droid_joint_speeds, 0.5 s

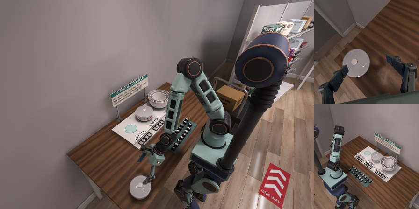R joints -16 31 45 139 50 -25 -57, 288 379 116, 30 43 -85, 81 -58 -1, 126. Torso joints 406. Base. Camera -31 677 944, 46 -63 -62, -81 -59 1

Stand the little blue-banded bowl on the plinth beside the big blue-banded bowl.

[0.00, 0.01, -0.01, -0.02, 0.00, 0.02, -0.01, 0.09, 0.000, -0.167, -0.036, 0.000]
